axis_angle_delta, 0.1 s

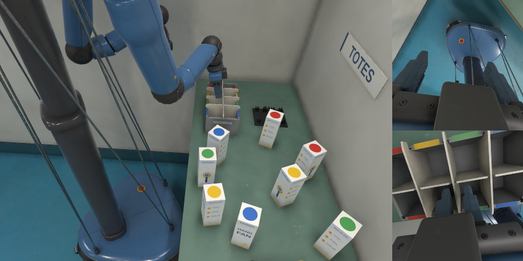R 478 25 130, 18 -10 -98, -50 -87 0, 22. L 295 215 199, 0 0 -100, 0 -100 0, 94. Base. Camera -41 -747 806, 34 63 -70, 89 -45 3

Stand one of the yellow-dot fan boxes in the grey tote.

right position: -0.1 -3.7 1.6; rotation: 0.40 0.42 0.82 1.2; gripper: 6.2
left position: 0.0 0.0 0.0
base: 0.0 0.0 0.0
